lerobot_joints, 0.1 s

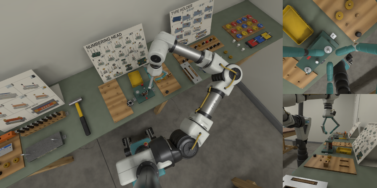R joints 123 58 -93 109 -72 103 31, 455 -222 148, 0 0 -100, -93 -36 0, 28, tips 0 -20 167, 18 10 167, -18 10 167. Torso joints 249. Camera 144 -28 866, 34 -12 -93, -35 -94 0
{"j1.pos": 122.7, "j2.pos": 57.8, "j3.pos": -93.1, "j4.pos": 108.7, "j5.pos": -71.9, "j6.pos": 103.0, "j7.pos": 31.4, "grip.pos": 16, "thumb_x.pos": 0.0, "thumb_y.pos": -20.0, "thumb_z.pos": 167.4, "index_x.pos": 17.8, "index_y.pos": 10.3, "index_z.pos": 167.4, "middle_x.pos": -17.6, "middle_y.pos": 10.2, "middle_z.pos": 167.2, "t1.pos": 249.1}

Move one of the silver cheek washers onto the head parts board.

{"j1.pos": 122.0, "j2.pos": 57.6, "j3.pos": -93.9, "j4.pos": 110.6, "j5.pos": -72.1, "j6.pos": 101.3, "j7.pos": 42.6, "grip.pos": 16, "thumb_x.pos": 0.0, "thumb_y.pos": -20.5, "thumb_z.pos": 167.6, "index_x.pos": 18.0, "index_y.pos": 10.4, "index_z.pos": 167.2, "middle_x.pos": -17.9, "middle_y.pos": 10.3, "middle_z.pos": 167.1, "t1.pos": 249.1}
